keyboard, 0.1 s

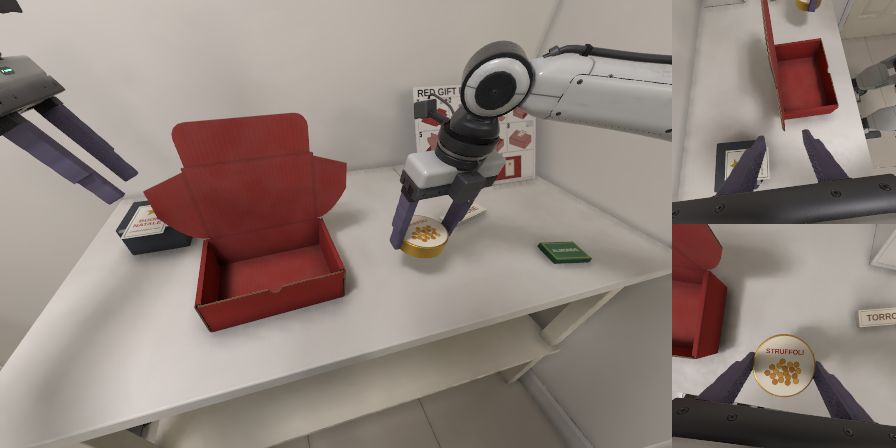R 156 305 346, -5 99 16, 95 0 30, 92. L -333 193 341, 39 91 12, 30 -1 -95, 60. Base. Head -16 39. Camera 411, 0 63 78, 100 0 0

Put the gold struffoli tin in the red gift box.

R> a23 r4 w8 x5
